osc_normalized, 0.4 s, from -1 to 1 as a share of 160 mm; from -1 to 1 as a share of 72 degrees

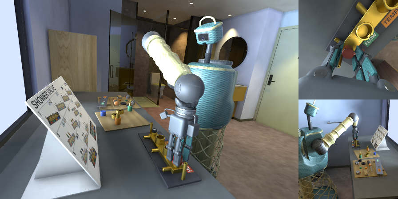R 780 223 64, 0 0 -100, -98 18 0, 35. Base. Camera 1194 411 364, -75 -61 -25, -65 76 9

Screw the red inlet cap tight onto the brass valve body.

[-0.003, 0.000, -0.001, 0.002, 0.000, -0.004, 0.62, 0.000, 0.000, 0.000]
